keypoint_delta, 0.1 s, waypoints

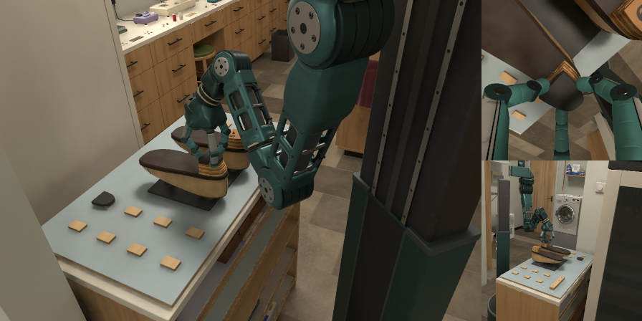R -101 511 771, 0 100 0, 97 0 -23, 41, tips 0 -26 150, 26 15 151, -26 15 151. Base. Camera 664, -3 57 82, 100 5 0

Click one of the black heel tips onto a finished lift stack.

R499506500515499496486499502t500531483i458476469m542476469 B500500500
